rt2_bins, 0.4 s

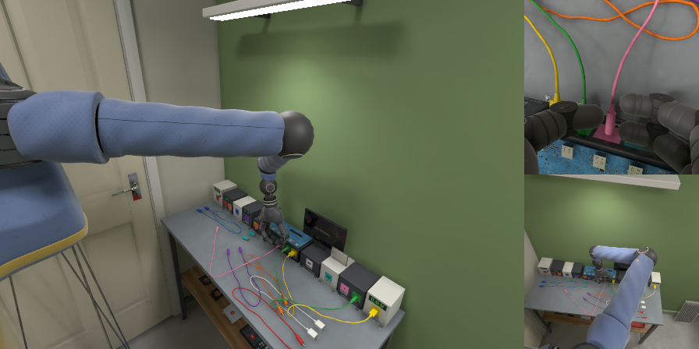R 776 -326 66, -6 -24 -97, 8 97 -24, 14, tips 0 -19 159, 15 17 160, -15 18 160. Base. Camera 37 -882 814, 69 60 -41, 66 -75 1

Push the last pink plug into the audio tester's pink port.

0 105 170 145 152 121 152 225 128 126 127 128 130 128 128 129 128 128 128 128
